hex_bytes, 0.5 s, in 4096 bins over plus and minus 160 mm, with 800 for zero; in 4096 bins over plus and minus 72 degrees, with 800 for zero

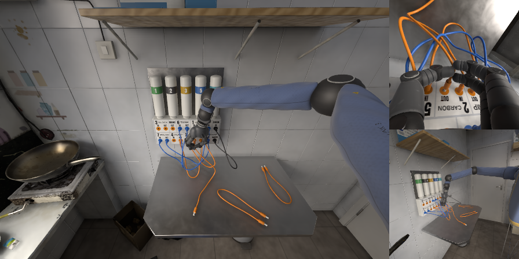R -4 562 718, -23 96 15, -94 -18 -28, 0, tips 0 -11 159, 15 7 160, -15 7 161. Base. Head 7 31. Camera 772, 0 52 86, 100 0 0

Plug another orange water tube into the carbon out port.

7B87E884A800800800FFF800800800800800800800800800800800800800800
